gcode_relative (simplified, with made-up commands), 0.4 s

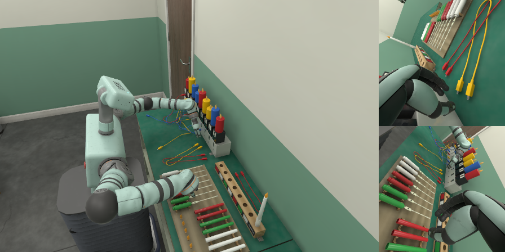R 380 -333 239, 18 -9 -98, 43 90 0, 21, tips 13 22 104, 20 56 105, 6 56 105. L 596 211 79, 25 -7 -97, 11 99 -4, 21, tips 13 -23 104, 19 -56 106, 5 -56 105. Base. Camera 158 -941 1076, 25 76 -60, 95 -31 0

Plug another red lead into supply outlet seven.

T2 G91 G1 X-17.7 Y-83.5 Z-3.6 A-2.1 B1.8 C-1.4 S20.7
